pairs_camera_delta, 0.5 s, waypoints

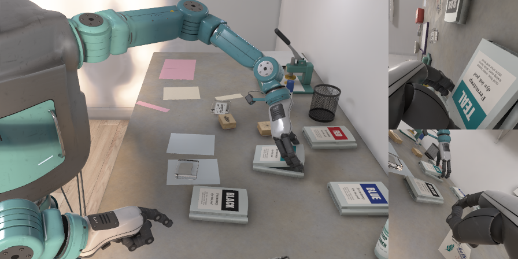R -92 207 594, 30 70 65, 83 -53 19, 0, tips 33 78 95, 29 110 121, 5 40 64. L 259 61 883, 54 77 34, 27 -53 80, 83, tips 15 5 125, 22 -88 126, 3 -99 127. Camera 575, 0 -84 -54

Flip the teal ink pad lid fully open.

R: position x=+0 y=+0 z=+0 thumb thumb_x=+0 thumb_y=+0 thumb_z=+0 index index_x=+0 index_y=-1 index_z=+0 middle middle_x=+0 middle_y=+0 middle_z=+0 | L: position x=-7 y=-16 z=-9 rotation rx=+2.2 ry=-3.1 rz=+3.0 grip=-13 thumb thumb_x=+0 thumb_y=-6 thumb_z=+1 index index_x=+0 index_y=+5 index_z=+0 middle middle_x=+0 middle_y=-4 middle_z=-1
